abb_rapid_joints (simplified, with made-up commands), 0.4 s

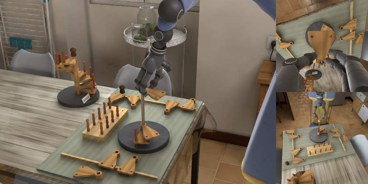R joints 120 25 -110 124 -69 2 104, 665 -23 1026, 27 3 -96, 9 99 6, 26, tips 0 -25 176, 15 25 178, -15 21 177. Torso joints 651. Base. Camera -166 1087 1735, 55 -69 -46, -79 -61 -3
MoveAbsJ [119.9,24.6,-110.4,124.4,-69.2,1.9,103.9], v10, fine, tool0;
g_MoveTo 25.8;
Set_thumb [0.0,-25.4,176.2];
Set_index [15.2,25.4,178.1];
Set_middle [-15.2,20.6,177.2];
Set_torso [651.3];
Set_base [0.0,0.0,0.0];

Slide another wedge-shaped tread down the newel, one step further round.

MoveAbsJ [119.4,25.8,-109.9,122.6,-68.6,5.4,100.4], v20, fine, tool0;
g_MoveTo 11.3;
Set_thumb [0.0,-15.6,173.2];
Set_index [15.2,15.4,175.1];
Set_middle [-15.2,17.0,176.3];
